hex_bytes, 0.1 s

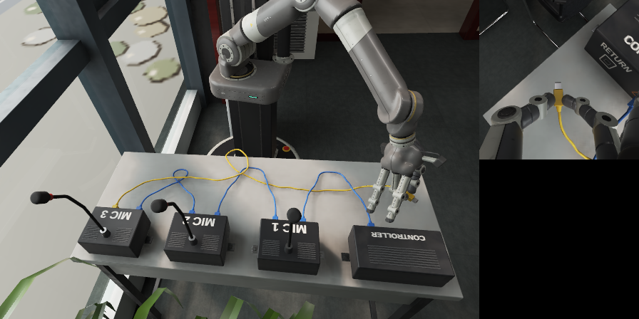R 432 760 519, 27 92 -28, -79 4 -61, 10, tips 0 -19 174, 30 126 156, 0 14 175, -30 125 157. Base. Camera 831, -6 74 67, 100 8 0

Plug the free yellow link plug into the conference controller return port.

81B84082376F81F922FFF800800800800800800800800800800800800800800800
